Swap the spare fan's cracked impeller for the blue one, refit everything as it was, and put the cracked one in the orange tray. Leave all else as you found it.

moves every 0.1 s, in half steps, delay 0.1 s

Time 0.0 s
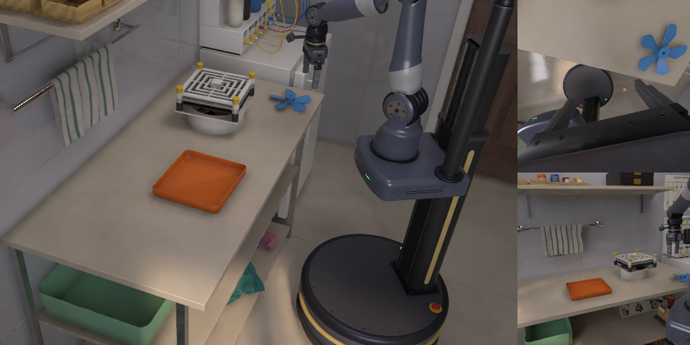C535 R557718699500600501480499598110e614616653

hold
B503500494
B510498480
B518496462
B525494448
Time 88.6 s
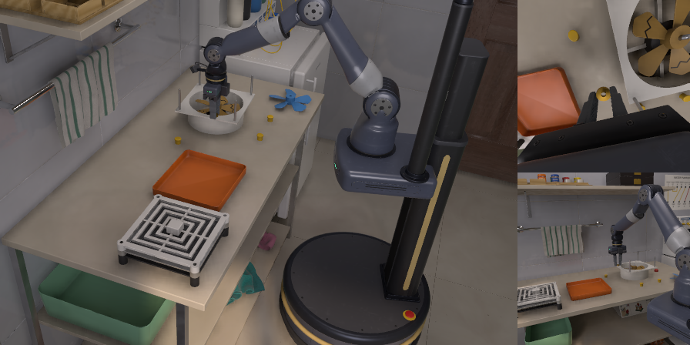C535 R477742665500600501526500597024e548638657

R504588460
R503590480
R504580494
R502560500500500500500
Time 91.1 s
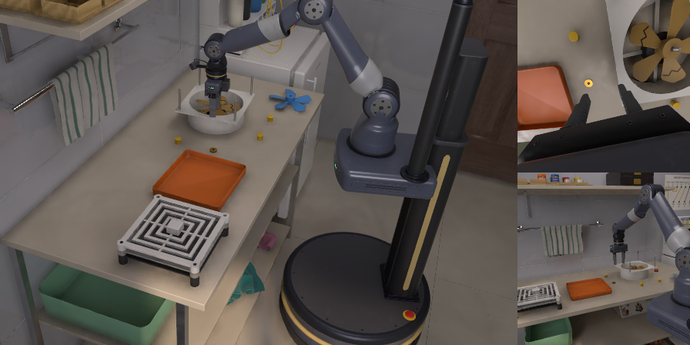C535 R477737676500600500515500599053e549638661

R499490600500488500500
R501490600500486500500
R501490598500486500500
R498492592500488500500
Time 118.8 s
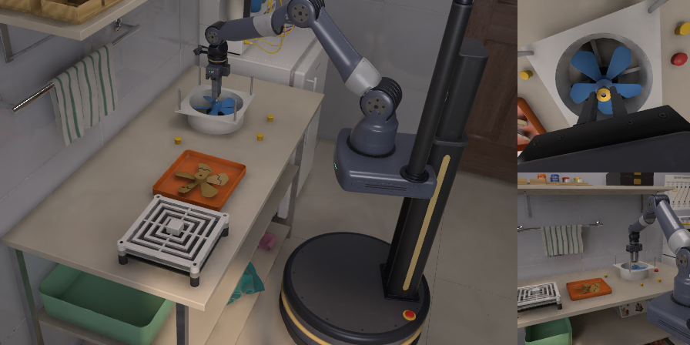C535 R476744709500600500526500597024e544648678

R504524500
R502520500
R502510500
hold
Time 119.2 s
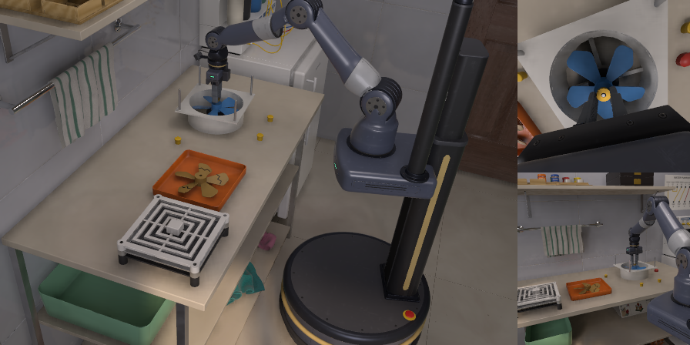C535 R476749709501600500526500597024e543650678

hold
hold
R502508500
R502516500
R502514500
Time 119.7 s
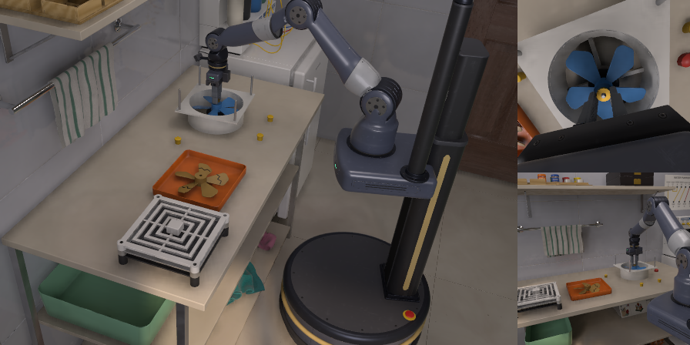C535 R476750709501600500526500597024e543651679

hold
hold
R502502498500500500513
hold
hold
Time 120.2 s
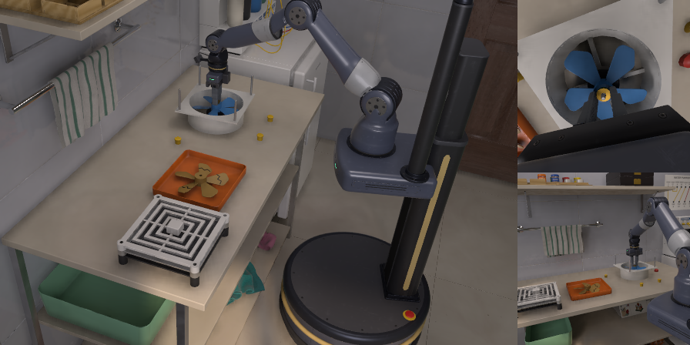C535 R476751709500600500526500597027e542651679

hold
hold
hold
R502472504
R505444512500500500506
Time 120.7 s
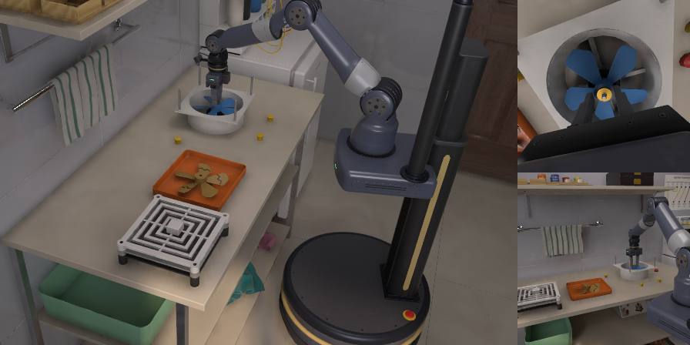C535 R476751709501600500526500597037e543650678

R512436535
R521450563
R528470585
R530490593
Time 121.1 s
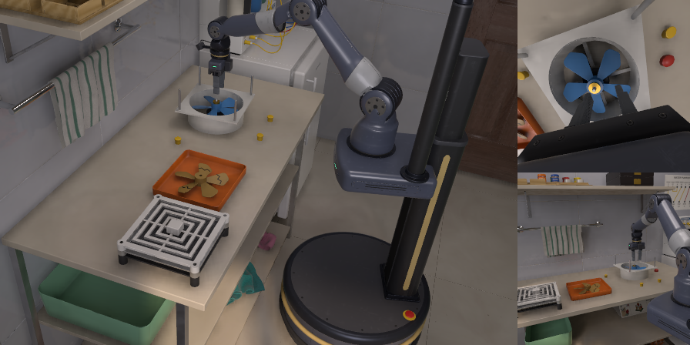C535 R478740717500600500526500597043e546648681

R530500593
R531500595
R531506595500500502500
R530516591
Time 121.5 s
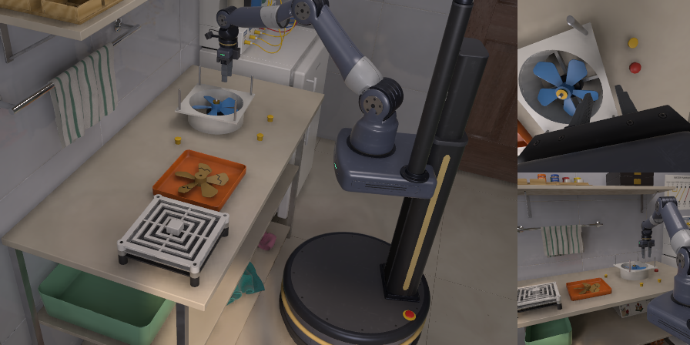C535 R485739737501600500526500597043e549652691

R528540579
R521560559
R514566537
R507560520
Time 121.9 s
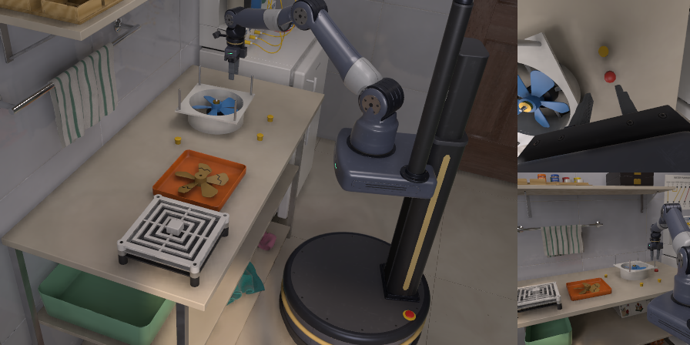C535 R490749755500600499526501597043e549663702

R504548508
R502534502
R502522500
R502516498
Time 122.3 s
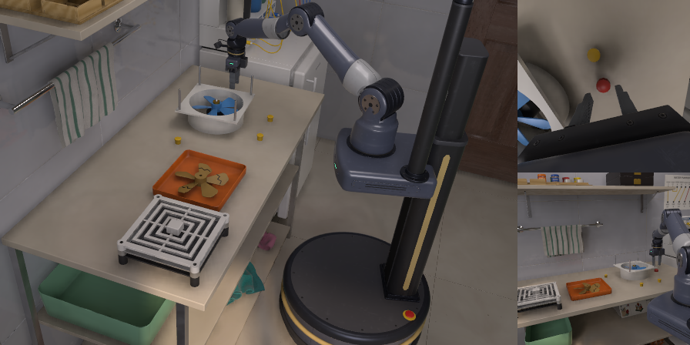C535 R491758757500600500526500597043e548667704

R502508498
R502504498
hold
hold
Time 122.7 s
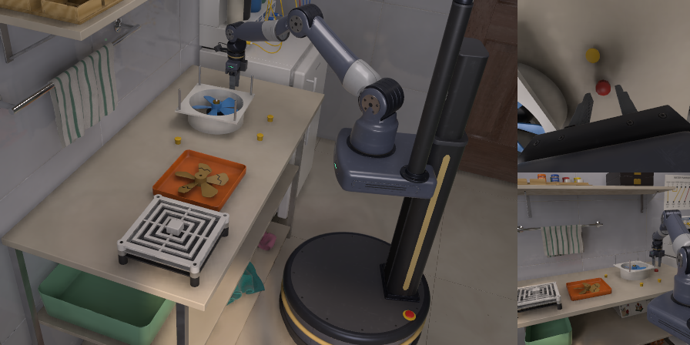C535 R491760757500600500526500597043e547668704

hold
hold
hold
R500498498
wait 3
R502516496
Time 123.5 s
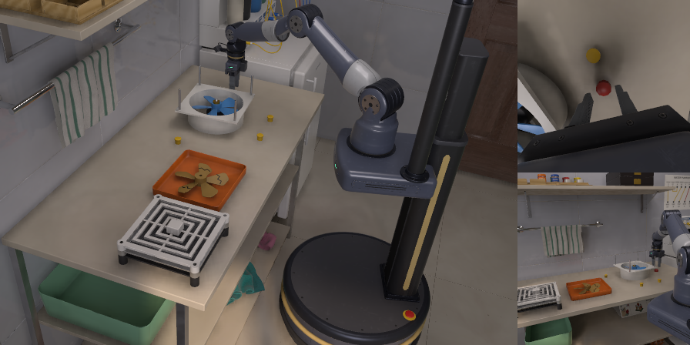C535 R491761757500600500526500597043e547668704

R500532492
R500536494
R502528496
hold
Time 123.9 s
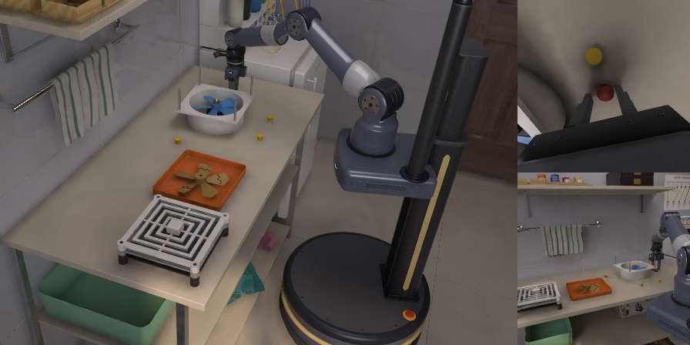C535 R490767756500600500526500597043e546671705

R502502498
hold
R502498500500500500460
R502498500500500500460
R502498500500500500460
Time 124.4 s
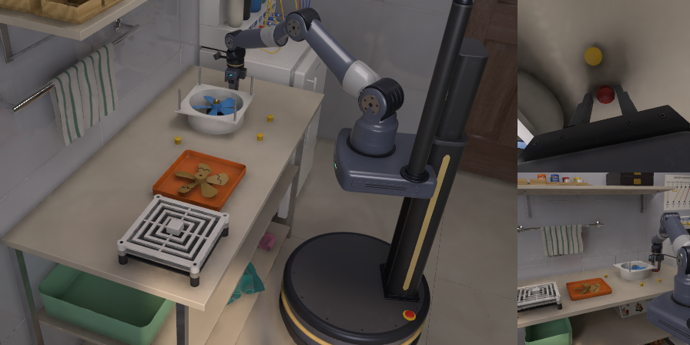C535 R490768756500600500526500597040e546671705

hold
hold
hold
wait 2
R502466498
